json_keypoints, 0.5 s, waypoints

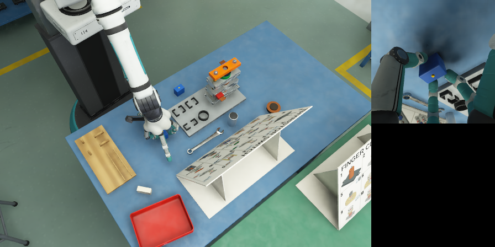R 589 -43 29, 2 14 -99, 16 98 14, 41, tips 0 -28 147, 112 -36 129, 17 23 146, -16 23 147, -113 -36 129. Base. Camera 1035 -326 1025, -36 33 -87, 67 74 0
{"arm": {"points": [586.7, -60.3, 147.7, 584.4, -73.2, 24.6, 593.9, -13.7, 33.2], "thumb": [0.0, -28.4, 146.9], "index": [112.5, -36.3, 128.9], "middle": [16.9, 23.0, 146.5], "ring": [-16.5, 23.1, 146.5], "little": [-112.7, -36.3, 129.0]}, "base": [0.0, 0.0, 0.000]}

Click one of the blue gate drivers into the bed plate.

{"arm": {"points": [586.6, -60.4, 148.3, 585.7, -67.1, 26.1, 593.2, -20.2, 32.9], "thumb": [0.0, -19.8, 146.9], "index": [112.6, -36.2, 128.8], "middle": [12.7, 17.7, 146.6], "ring": [-12.7, 17.9, 146.6], "little": [-112.8, -36.2, 128.9]}, "base": [0.2, 0.2, 0.000]}
